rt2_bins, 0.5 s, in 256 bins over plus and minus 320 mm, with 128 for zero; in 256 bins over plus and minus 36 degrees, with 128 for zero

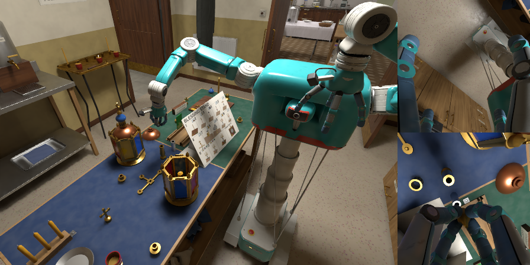R 316 -624 1040, -9 -20 -98, -93 -34 15, 10, tips 0 -12 122, 12 0 122, 0 12 123, -12 0 122. L 414 67 1359, 0 0 -100, 0 -100 0, 126, tips 0 73 123, 73 0 123, 0 -73 123, -73 0 123. Base. Camera 975 8 1645, -69 -41 -60, -51 86 -1

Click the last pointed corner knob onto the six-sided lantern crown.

0 139 142 128 128 128 128 255 128 128 128 128 128 128 128 128 128 128 128 128 128 128 128 128 128 128 0 128 128 128 128 128 128 128 128 128 128 128 128 128 128 128
